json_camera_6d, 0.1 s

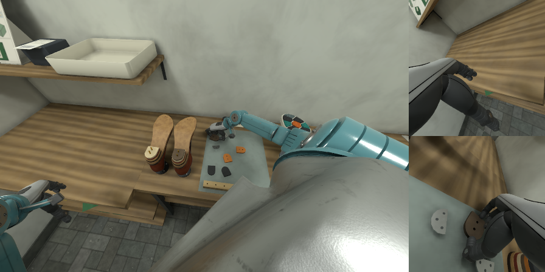R 65 12 816, 0 65 76, -89 -34 29, 29, tips 16 17 107, 16 78 108, 6 43 68. L -426 199 410, 0 65 76, 67 56 -48, 96, tips 15 12 123, 21 -106 124, 4 -106 125. Base. Head -42 49. Camera 627, 0 -65 -76
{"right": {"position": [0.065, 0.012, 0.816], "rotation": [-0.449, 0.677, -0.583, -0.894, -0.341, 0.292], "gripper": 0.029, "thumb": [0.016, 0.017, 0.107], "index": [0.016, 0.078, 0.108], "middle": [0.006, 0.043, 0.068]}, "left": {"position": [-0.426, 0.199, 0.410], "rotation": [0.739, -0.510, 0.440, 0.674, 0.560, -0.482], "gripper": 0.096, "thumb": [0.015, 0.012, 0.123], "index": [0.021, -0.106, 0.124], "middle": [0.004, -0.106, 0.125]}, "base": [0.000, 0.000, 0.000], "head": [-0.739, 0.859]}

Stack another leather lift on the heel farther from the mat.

{"right": {"position": [0.065, 0.004, 0.807], "rotation": [-0.449, 0.677, -0.583, -0.894, -0.340, 0.292], "gripper": 0.014, "thumb": [0.017, 0.027, 0.105], "index": [0.017, 0.067, 0.105], "middle": [0.006, 0.043, 0.066]}, "left": {"position": [-0.426, 0.199, 0.410], "rotation": [0.739, -0.510, 0.440, 0.674, 0.560, -0.482], "gripper": 0.096, "thumb": [0.015, 0.012, 0.123], "index": [0.021, -0.106, 0.124], "middle": [0.004, -0.106, 0.125]}, "base": [0.000, 0.000, 0.000], "head": [-0.737, 0.859]}
